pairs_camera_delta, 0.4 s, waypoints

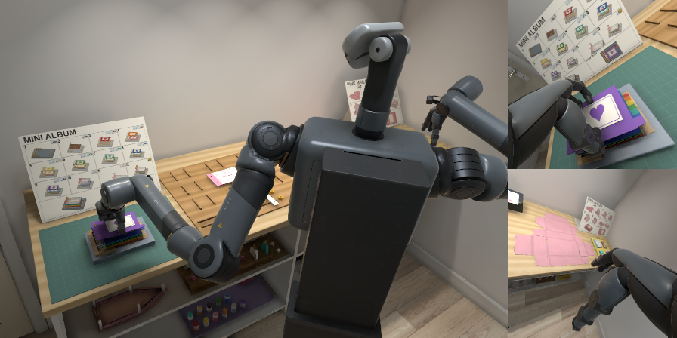R 617 -121 1246, -7 85 52, 21 -50 84, 96, tips 17 -13 122, 29 106 123, 6 107 125, -18 107 121. L -436 177 1132, -8 85 52, 65 44 -62, 31, tips 17 -14 109, 27 -78 109, 6 -45 65, -14 -43 57. Base. Camera 847, 7 -85 -52

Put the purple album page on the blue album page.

R: position x=+0 y=+0 z=+0 rotation rx=+0.0 ry=+0.1 rz=-0.1 | L: position x=+0 y=+5 z=+3 grip=-15 thumb thumb_x=+1 thumb_y=-7 thumb_z=-1 index index_x=+0 index_y=+7 index_z=-2 middle middle_x=+0 middle_y=+0 middle_z=+0 ring ring_x=+0 ring_y=+0 ring_z=+0 | base forward=+0 left=+0 turn_left=+0.0
